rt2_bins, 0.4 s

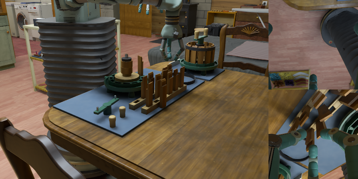R 593 -334 889, 1 0 -100, -97 25 -1, 28, tips 0 -22 147, 19 11 147, -19 11 146. L 414 198 1044, 0 0 -100, 0 -100 0, 142, tips 0 82 147, 71 -41 147, -71 -41 147. Base. Camera 664 -1477 1186, -19 91 -37, 98 20 -1

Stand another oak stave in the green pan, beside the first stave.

0 139 125 115 128 128 110 205 128 128 128 128 128 128 128 128 128 128 128 128 128 128 128 0 128 128 128 128 128 128 128 128 128 128 128 128
